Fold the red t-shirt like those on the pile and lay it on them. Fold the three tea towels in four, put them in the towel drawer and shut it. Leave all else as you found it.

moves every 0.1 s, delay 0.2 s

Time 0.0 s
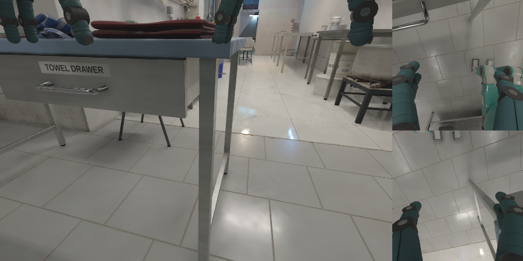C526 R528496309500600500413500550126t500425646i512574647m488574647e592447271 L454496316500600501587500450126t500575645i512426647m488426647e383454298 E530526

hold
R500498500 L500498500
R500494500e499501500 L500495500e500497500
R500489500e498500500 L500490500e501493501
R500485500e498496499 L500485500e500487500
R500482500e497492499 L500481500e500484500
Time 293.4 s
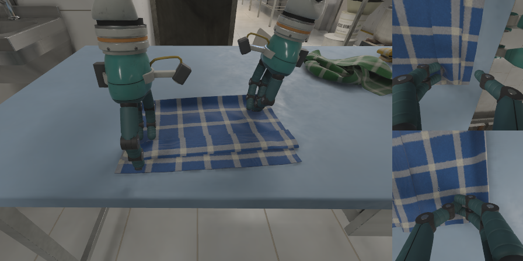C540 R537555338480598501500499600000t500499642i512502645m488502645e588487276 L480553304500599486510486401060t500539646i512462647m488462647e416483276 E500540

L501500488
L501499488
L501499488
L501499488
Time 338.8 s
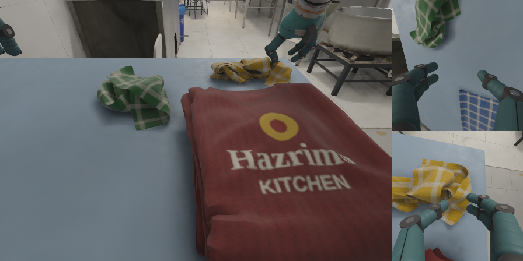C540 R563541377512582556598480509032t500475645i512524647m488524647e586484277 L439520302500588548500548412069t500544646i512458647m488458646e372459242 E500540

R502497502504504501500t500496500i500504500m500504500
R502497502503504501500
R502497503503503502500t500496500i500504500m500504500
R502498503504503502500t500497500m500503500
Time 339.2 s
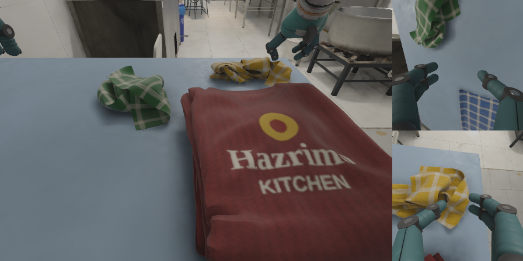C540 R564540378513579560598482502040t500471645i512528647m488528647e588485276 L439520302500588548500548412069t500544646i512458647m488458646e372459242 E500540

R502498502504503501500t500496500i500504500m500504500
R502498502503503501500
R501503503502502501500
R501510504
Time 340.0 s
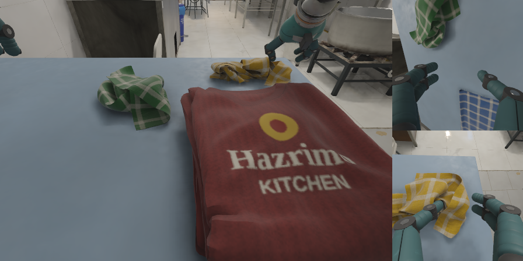C540 R565543382514575564599485495050t500466645i512533647m488533647e586488276 L439520302500588548500548412069t500544646i512458647m488458646e372459242 E500540

R500512505
R499513505
R499513505
R499512505
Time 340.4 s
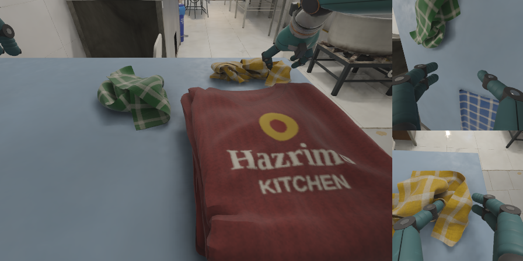C540 R565549384514575564599485496050t500466645i512533647m488533647e580490277 L439520302500588548500548412069t500544646i512458647m488458646e372459242 E500540

R500507503
hold
hold
hold
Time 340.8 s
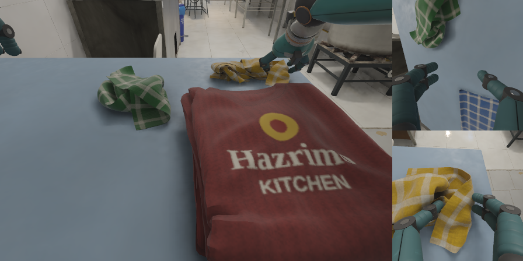C540 R565552385514575564599485496050t500466645i512533647m488533647e576491278 L439520302500588548500548412069t500544646i512458647m488458646e372459242 E500540

R500501500
Rt500505500i500495500m500495500
hold
Ri500495500m500495500
Rt500505500i500495500m500495500
Ri500495500m500495500
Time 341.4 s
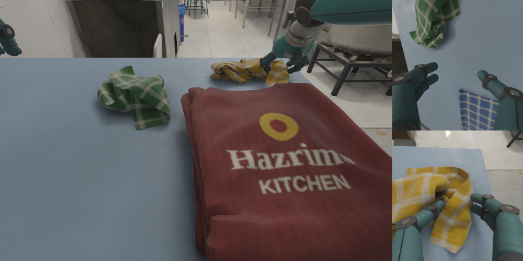C540 R565552385514575564599485495043t500469645i512530647m488530647e576491278 L439520302500588548500548412069t500544646i512458647m488458646e372459242 E500540

Rt500505500i500495500m500495500
Rt500505500i500495500m500495500
Ri500495500m500495500
Rt500504500i500495500m500495500
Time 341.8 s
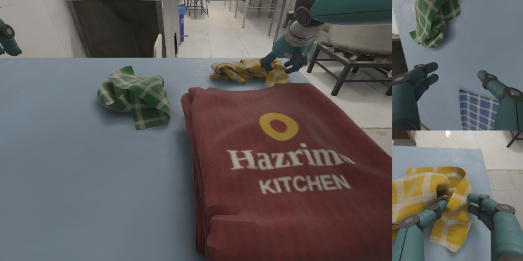C540 R565552385514575564599485495033t500474645i512524647m488525647e576491277 L439520302500588548500548412069t500544646i512458647m488458646e372459242 E500540

Rt500504500i500495500m500494500
Rt500504500i500495500m500494500
Rt500505500i500495500m500494500
Rt500505500i500495500m500494500
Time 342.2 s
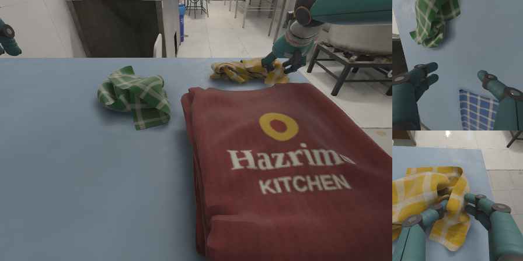C540 R565552385514575564599485495023t500479645i512518647m488519647e576491277 L439520302500588548500548412069t500544646i512458647m488458646e372459242 E500540

Rt500505500i500495500m500494499
Rt500505500i500495500m500493499
Rt500505500i500494500m500493499
Rt500505500i500494500
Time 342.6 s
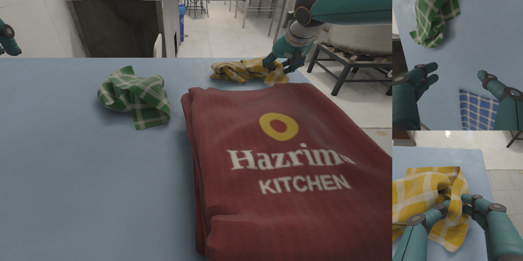C540 R565552385514575564599485495011t500485646i512512647m488513647e576491278 L439520302500588548500548412069t500544646i512458647m488458646e372459242 E500540

Rt500506500i500494500m500494500
Rt500506499i500493499m500494499
Rt500507499i500493499m500493499
Rt500502499i500493499m500493499
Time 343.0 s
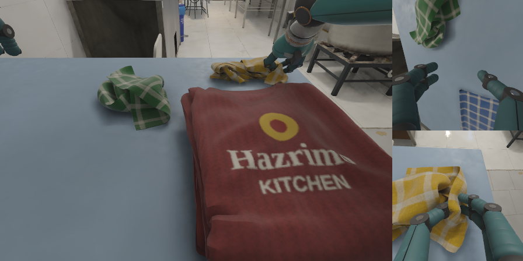C540 R565552385514575564599485495002t500489646i512508648m488508648e576491278 L439520302500588548500548412069t500544646i512458647m488458646e372459242 E500540

Rt500503499i500496499m500497499
Rt500513494i500489495m500490495
Rt500523489i500483491m500483491
Rt500529483i500477487m500478488
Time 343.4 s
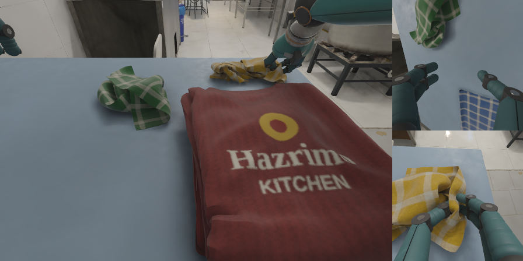C540 R565552385514575564599485495001t500488647i512505648m488507648e576491278 L439520302500588548500548412069t500544646i512458647m488458646e372459242 E500540

hold
hold
Ri500478488
hold
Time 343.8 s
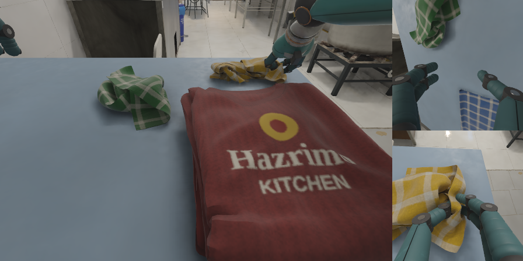C540 R565552385514575564599485496000t500490646i512504648m488506647e576491278 L439520302500588548500548412069t500544646i512458647m488458646e372459242 E500540

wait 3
R500501500
hold
hold
R500496500
R500491500
R501488500
R500486500e509492501
R498482498e511490501
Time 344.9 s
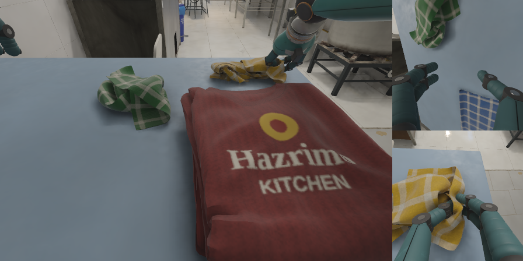C540 R565549385514575564599485496000t500490646i512504648m488506647e578490277 L439520302500588548500548412069t500544646i512458647m488458646e372459242 E500540

R496477497e512490501
R496475497e512489500
R496476497
R496475497
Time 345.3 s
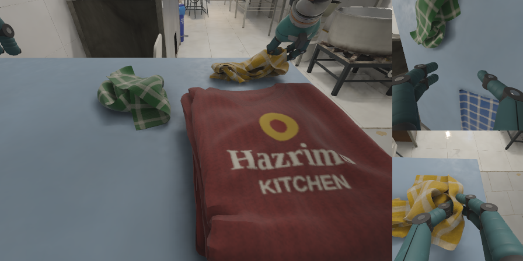C540 R564541384514575564599485495000t500490646i512504648m488506647e582487278 L439520302500588548500548412069t500544646i512458647m488458646e372458242 E500540

R496474497
R495475496
R496476496
R496475497
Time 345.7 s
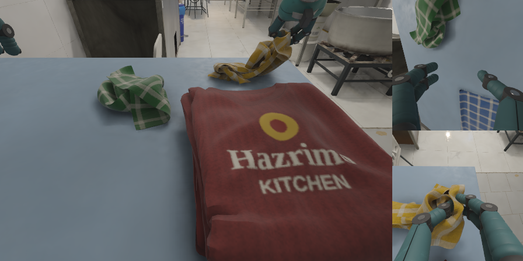C540 R562529383514575564599485496000t500490646i512504648m488506647e587481278 L439520302500588548500548412069t500544646i512458647m488458646e372459242 E500540

R496477498
R497485498
hold
hold
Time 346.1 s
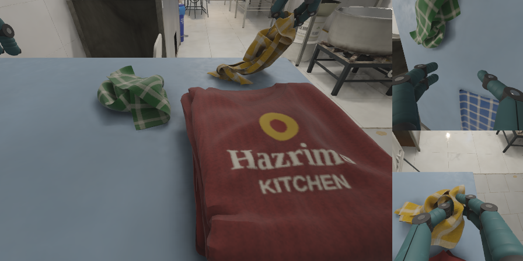C540 R560520381514575564599485496000t500490646i512504648m488506647e588478278 L439520302500588548500548412069t500544646i512458647m488458646e372458242 E500540

hold
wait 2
R500500501
hold
hold
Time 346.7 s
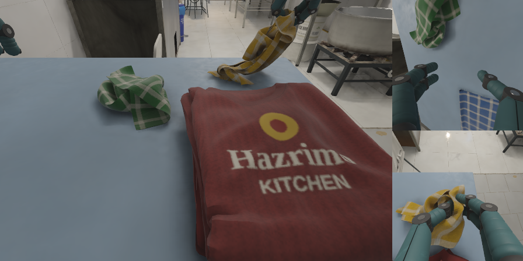C540 R560520381514575564599485496000t500490646i512504648m488506647e588477278 L439520302500588548500548412069t500544646i512458647m488458646e372458242 E500540

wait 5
R495485499
R490469497e500483503
R488462496e499478504
R488464496
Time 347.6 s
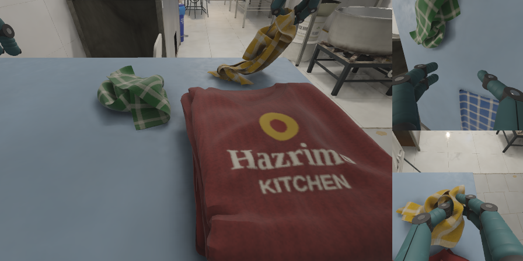C540 R559518381514575564599485496000t500490646i512504648m488506647e588476279 L439520302500588548500548412069t500544646i512458647m488458646e372459242 E500540

R488464496
R488464496
R488464496
R487464497
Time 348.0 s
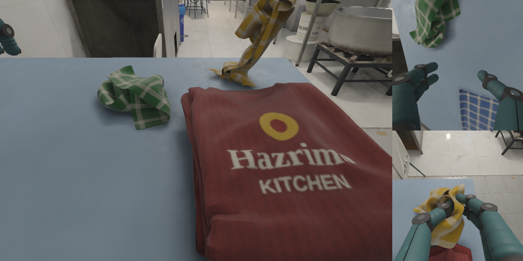C540 R553499379514575564599485496000t500490646i512504648m488506647e586466281 L439520302500588548500548412069t500544646i512458647m488458646e372458242 E500540

R488464497
R489464496501500499500e492478502
R490465493503496497500
R493466489504492494500
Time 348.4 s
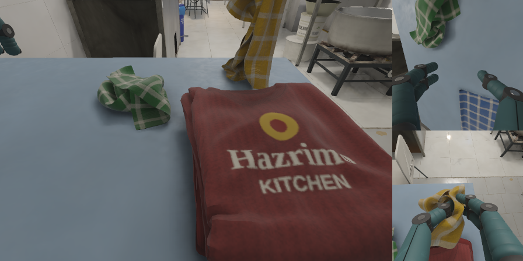C540 R548485378514575564599485496000t500490646i512504648m488506647e583460282 L439520302500588548500548412069t500544646i512458647m488458646e372458242 E500540

R494467488505490493500
R494466488505490493500
R494466488505490493500
R493467488505490493500
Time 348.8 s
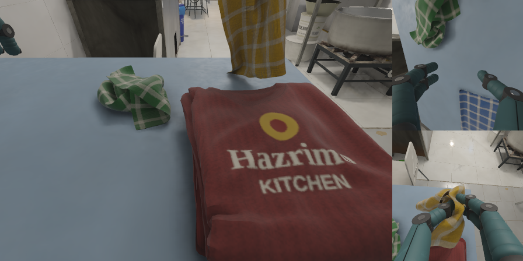C540 R545470374513571570597478505000t500491646i512504648m488506647e585453281 L439520302500588548500548412069t500544646i512458647m488458646e372458242 E500540

R493467488506490493500e509484494
R494466488506490493500
R494467488505490493500
R494468488504491494500
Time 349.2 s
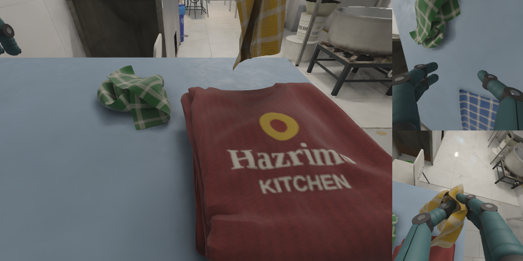C540 R542455369509563577593466517000t500491646i512504648m488506647e589447279 L439520302500588548500548412069t500544646i512458647m488458646e372458242 E500540

R494468488503494496500
R495468487501498499500
R494469486
R494469486e493479496
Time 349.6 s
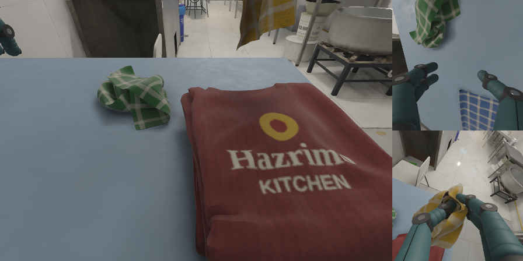C540 R539440363504557582586457526000t500491646i512504648m488506647e591441276 L439520302500588548500548412069t500544646i512458647m488458646e372459242 E500540

R495469486
R495469486
R494470486
R495471487
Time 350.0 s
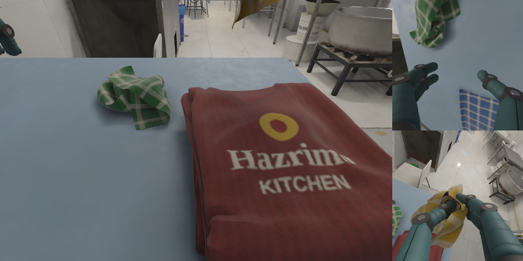C540 R537426357504557582587457526000t500491646i512504648m488506647e588432275 L439520302500588548500548412069t500544646i512458647m488458646e372459242 E500540

R496482492
hold
hold
R501500500
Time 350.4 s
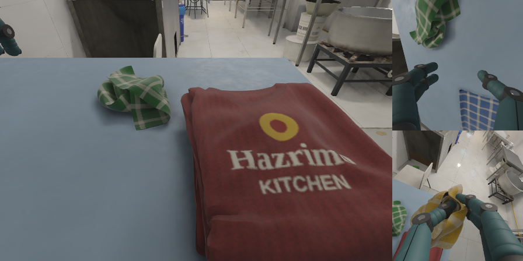C540 R534415352504558582587457526000t500491646i512504648m488506647e584426273 L439520302500588548500548412069t500544646i512458647m488458646e372459242 E500540

hold
hold
R500500501
R500499503
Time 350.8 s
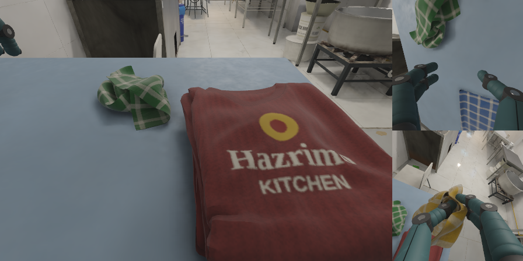C540 R534415352504558582587457526000t500491646i512504648m488506647e584426273 L439520302500588548500548412069t500544646i512458647m488458646e372459242 E500540

hold
hold
hold
hold
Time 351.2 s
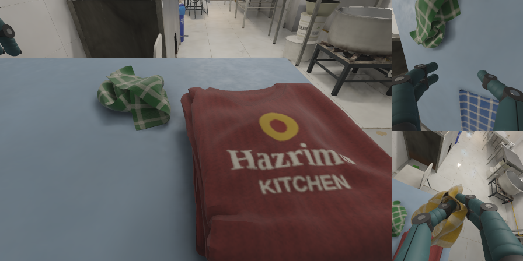C540 R534415352504558582587457526000t500491646i512504648m488506647e584426273 L439520302500588548500548412069t500544646i512458647m488458646e372459242 E500540

hold
hold
hold
hold
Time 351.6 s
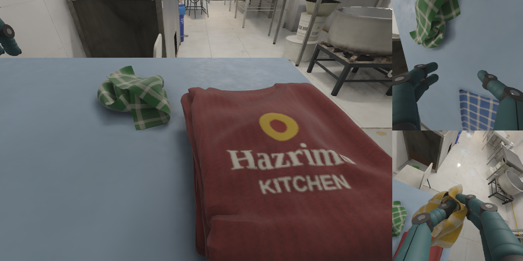C540 R534415352504558582587457526000t500491646i512504648m488506647e584426273 L439520302500588548500548412069t500544646i512458647m488458646e372459242 E500540

hold
hold
hold
hold
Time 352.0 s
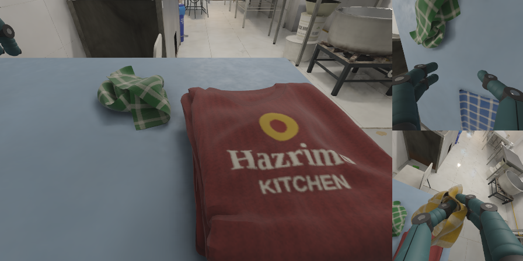C540 R534415352504558582587457526000t500491646i512504648m488506647e584426273 L439520302500588548500548412069t500544646i512458647m488458646e372459242 E500540

hold
hold
hold
hold
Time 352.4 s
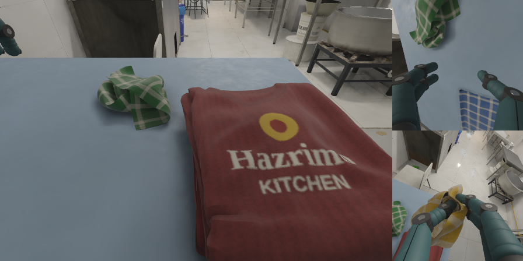C540 R534415352504558582587457526000t500491646i512504648m488506647e584426273 L439520302500588548500548412069t500544646i512458647m488458646e372459242 E500540

hold
hold
hold
hold
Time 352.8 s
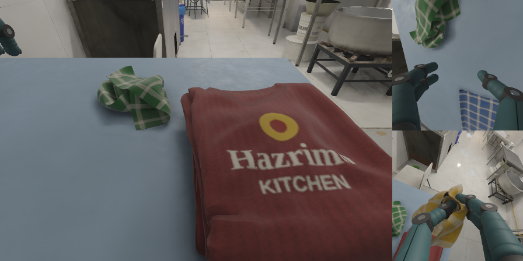C540 R534415352504558582587457526000t500491646i512504648m488506647e584426273 L439520302500588548500548412069t500544646i512458647m488458646e372459242 E500540

hold
hold
hold
hold
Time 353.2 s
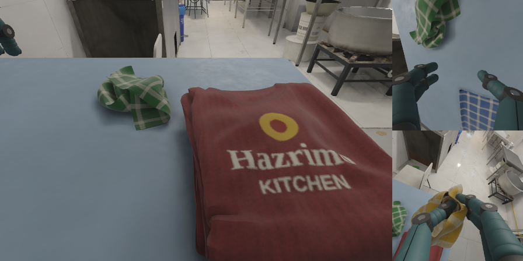C540 R534415352504558582587457526000t500491646i512504648m488506647e584426273 L439520302500588548500548412069t500544646i512458647m488458646e372459242 E500540

hold
hold
hold
hold
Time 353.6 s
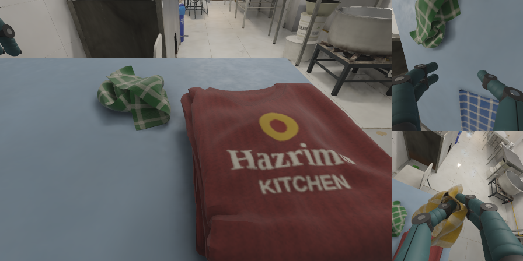C540 R534415352504558582587457526000t500491646i512504648m488506647e584426273 L439520302500588548500548412069t500544646i512458647m488458646e372459242 E500540

B498500500
B491499500
B481497500
B470496500
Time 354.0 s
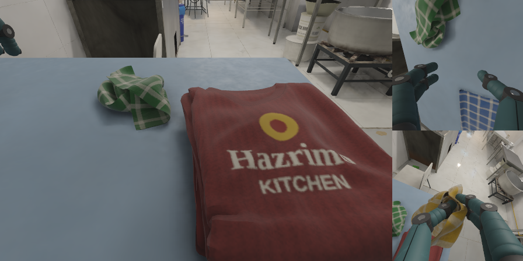C540 R534415352504558582587457526000t500491646i512504648m488506647e584426273 L439520302500588548500548412069t500544646i512458647m488458646e372459242 E500540

B461495501
B453494501
B447493501
B442492500
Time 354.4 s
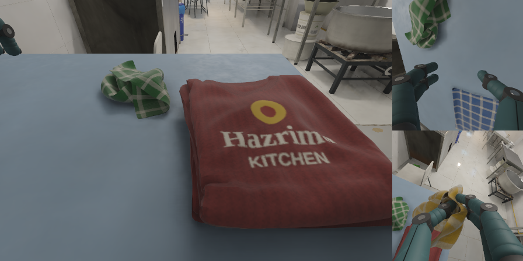C540 R534415352504558582587457526000t500491646i512504648m488506647e584426273 L439520302500588548500548412069t500544646i512458647m488458646e372458241 E500540

B438492500
B435492501
B433491501
B434491501
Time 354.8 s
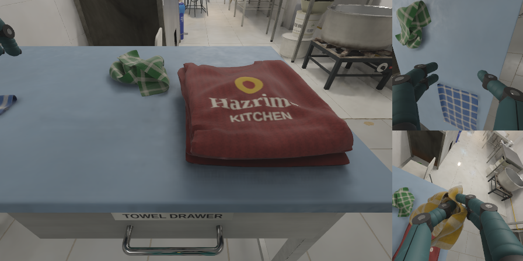C540 R534415352504558582587457526000t500491646i512504648m488506647e584426273 L439520302500588548500548412069t500544646i512458647m488458646e372459242 E500540

B437492501
B440492501
B445493500
B452494500
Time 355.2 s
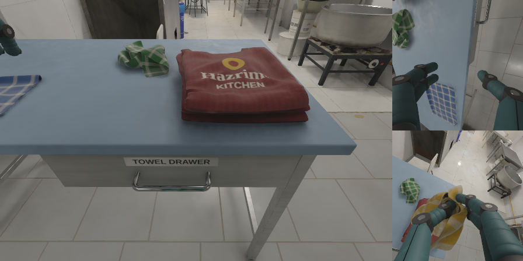C540 R534415352504557582587457526000t500491646i512504648m488506647e584426274 L439520302500588548500548412069t500544646i512458647m488458646e372459242 E500540

B459495500
B468495501
B477497500
B487498500
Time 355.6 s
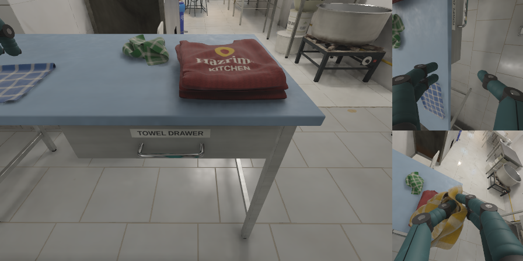C540 R534415352504557582587457526000t500491646i512504648m488506647e584426274 L439520302500588548500548412069t500544646i512458647m488458646e372459242 E500540

hold
hold
hold
hold
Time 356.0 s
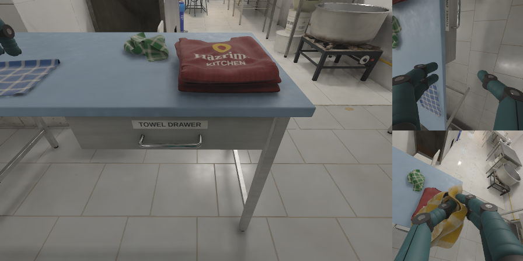C540 R534415352504557582587457526000t500491646i512504648m488506647e584426274 L439520302500588548500548412069t500544646i512458647m488458646e372459242 E500540

hold
hold
hold
hold
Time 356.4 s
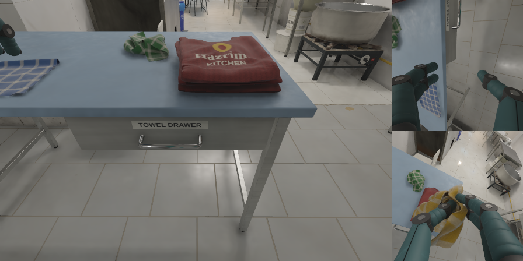C540 R534415352504558582587457526000t500491646i512504648m488506647e584426274 L439520302500588548500548412069t500544646i512458647m488458646e372459242 E500540

hold
hold
hold
hold
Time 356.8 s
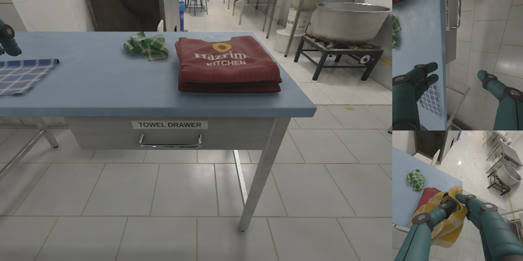C540 R534415352504558582587457526000t500491646i512504648m488506647e584426273 L439520302500588548500548412069t500544646i512458647m488458646e372459242 E500540

hold
hold
hold
R500500500
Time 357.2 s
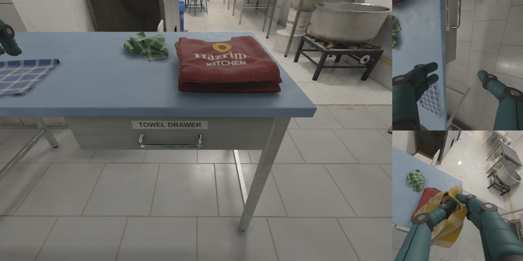C540 R534415352504558582587457526000t500491646i512504648m488506647e584426273 L439520302500588548500548412069t500544646i512458647m488458646e372459242 E500540

hold
hold
hold
hold
